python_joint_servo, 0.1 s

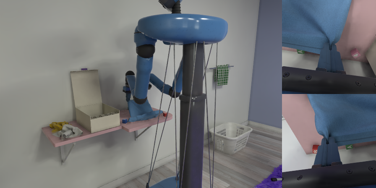R joints -14 16 107 -3 -112 12, 549 -115 145, 18 0 -98, 0 100 0, 4. L joints -20 18 104 -4 -111 19, 548 64 145, 19 0 -98, -1 100 0, 4. Torso joints 704. Base. Camera -892 1002 556, 78 -59 -21, -60 -80 -1
right.servo_j([-0.239, 0.279, 1.864, -0.048, -1.949, 0.216])
right.gripper.move(0.004)
left.servo_j([-0.356, 0.312, 1.816, -0.077, -1.936, 0.329])
left.gripper.move(0.004)
torso.move(0.704)
base.move(0.000, 0.000, 0.000)

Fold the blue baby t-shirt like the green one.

right.servo_j([-0.245, 0.280, 1.917, -0.054, -1.989, 0.217])
left.servo_j([-0.361, 0.311, 1.871, -0.086, -1.975, 0.327])
